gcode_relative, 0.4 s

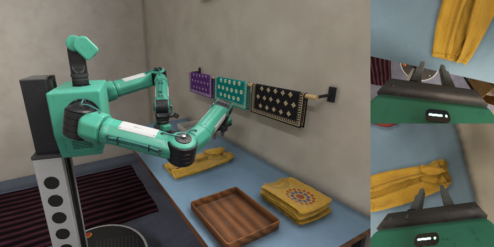R 699 -48 174, 9 52 -85, 96 17 21, 41. L 416 17 128, -2 0 -100, 31 -95 0, 40. Base. Camera 278 -1190 637, 20 93 -31, 98 -22 -3

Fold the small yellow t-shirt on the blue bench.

T1 G91 G1 X1.0 Y6.8 Z-0.9 A-1.4 B-1.4 C4.0 S40.5
